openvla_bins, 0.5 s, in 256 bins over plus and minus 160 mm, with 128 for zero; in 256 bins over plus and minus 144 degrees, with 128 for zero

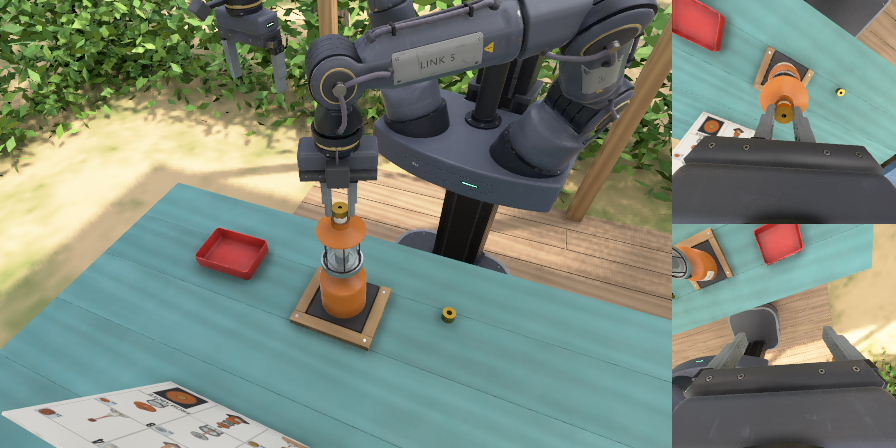R -151 -283 754, 4 69 72, -81 -40 43, 110. L 6 -26 626, 4 70 72, 100 -1 -4, 25. Base. Camera 710, -4 -69 -72

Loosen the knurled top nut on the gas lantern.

128 128 128 128 128 128 255 128 128 128 126 99 98 1 128 128 128
